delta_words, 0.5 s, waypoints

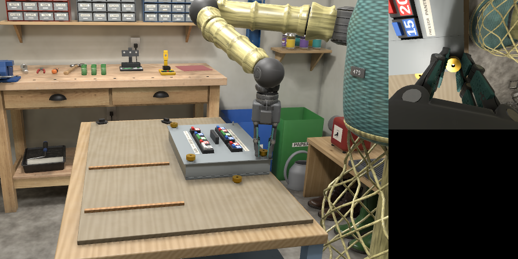R 218 437 1179, 1 100 0, 98 -1 -17, 24. Base. Camera 528, 1 31 95, 100 -2 0

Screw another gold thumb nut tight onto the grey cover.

R left 1 down 2 near 1 cw 9 close 4 B500500500
